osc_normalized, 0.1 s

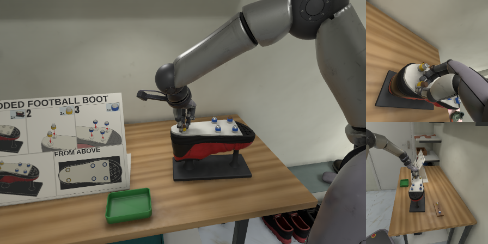R 526 -107 183, 0 0 -100, 38 -93 0, 10, tips 14 28 104, 20 50 104, 5 51 105, -8 35 48. Base. Camera 101 304 510, 64 -61 -47, -70 -72 0

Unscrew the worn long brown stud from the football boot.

[-0.003, -0.001, 0.001, -0.004, 0.000, 0.311, 1.00, 0.000, 0.000, 0.000, 0.000, 0.000, 0.000, 0.000, 0.000, 0.000, 0.000, 0.000, 0.000, 0.000, 0.000, 0.000]
